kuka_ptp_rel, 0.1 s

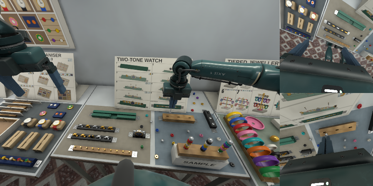R joints 93 47 -97 102 -89 85 65, 463 -208 106, -1 0 -100, -18 -98 0, 2. L joints 114 57 -88 108 -71 106 -126, 403 259 290, 1 0 -100, 0 -100 0, 110. Torso joints 317. Base. Camera 114 -9 494, 76 -9 -64, -11 -99 0

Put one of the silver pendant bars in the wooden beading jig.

R: PTP_REL {A1 -0.13, A2 -0.25, A3 -0.05, A4 0.04, A5 -0.14, A6 -0.12, A7 0.30}
R: GRIP(0.0)
L: PTP_REL {A1 0.00, A2 0.07, A3 0.01, A4 0.03, A5 0.00, A6 0.00, A7 -0.04}
